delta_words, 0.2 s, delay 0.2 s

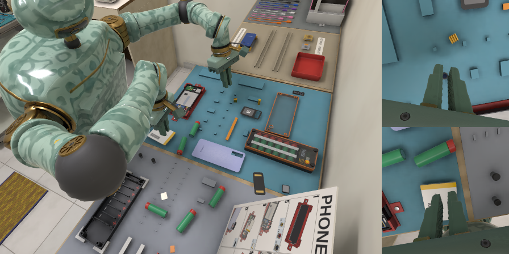R -132 538 434, -1 100 1, -44 0 -90, 9. L 90 549 654, 16 97 -16, -75 2 -66, 9. Base. Camera 610, -7 77 63, 100 9 0

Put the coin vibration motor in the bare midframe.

R right 0 open 1 L left 99 away 19 tipaway 9 cw 32 tipleft 5 close 1 B500500500
